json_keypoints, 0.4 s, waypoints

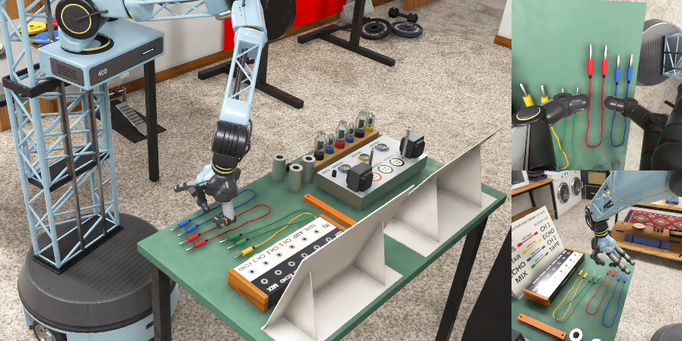R 656 -157 88, -21 1 -98, -94 28 20, 22, tips 0 -24 158, 30 124 157, 0 22 160, -30 119 162. Base. Camera 1485 -1294 1184, -43 71 -55, 83 55 5
{"arm": {"points": [681.1, -158.1, 205.8, 676.1, -162.8, 84.1, 636.3, -150.9, 92.7], "thumb": [0.0, -23.9, 157.7], "index": [30.3, 124.2, 157.2], "middle": [0.0, 21.8, 160.3], "ring": [-30.3, 118.9, 162.1]}, "base": [0.0, 0.0, 0.000]}

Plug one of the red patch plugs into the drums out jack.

{"arm": {"points": [674.0, -176.5, 171.4, 671.9, -181.4, 49.7, 632.3, -170.0, 57.1], "thumb": [0.0, -23.8, 157.7], "index": [30.3, 124.2, 157.6], "middle": [0.0, 21.4, 160.5], "ring": [-30.3, 124.4, 156.4]}, "base": [0.1, 0.0, 0.000]}
